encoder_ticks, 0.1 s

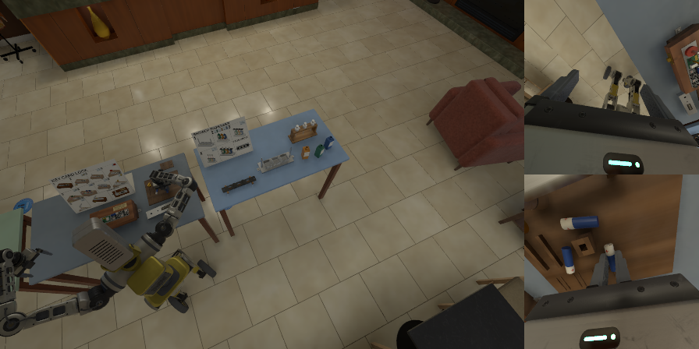R joints 105 76 -118 97 -88 76 -127, 409 -428 25, 0 0 -100, -53 -85 0, 13. L joints 150 50 -124 91 125 -105 46, 400 300 335, 0 0 -100, 20 -98 0, 110. Torso joints 394. Base. Camera -641 -262 1642, 30 -38 -87, -79 -61 -1
3241,2910,707,3154,1045,2917,598,13,3750,2620,639,3082,3469,852,2568,110,394,0,0,2048

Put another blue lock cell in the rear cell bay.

3260,2916,722,3161,1050,2951,597,0,3750,2620,639,3082,3469,852,2568,110,394,0,0,2048
